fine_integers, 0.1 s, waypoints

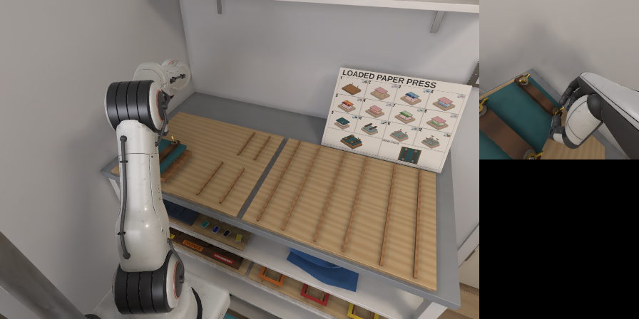R 564 422 83, 1 3 -100, -19 98 3, 15, tips 25 41 155, 24 94 157, 9 62 105, -14 57 92, -31 56 80. Base. Camera -102 -316 742, 66 36 -66, 44 -90 -5
56399,42207,8265,-2955,31168,458,1519,2505,4102,15533,2430,9350,15672,898,6152,10496,-1396,5708,9243,-3083,5616,7958,0,0,0

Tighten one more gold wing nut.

56305,37380,11623,-2676,31243,462,1401,2417,4153,15438,2447,9211,15653,901,6171,10537,-1399,5715,9333,-3032,5620,8354,0,-4,-3
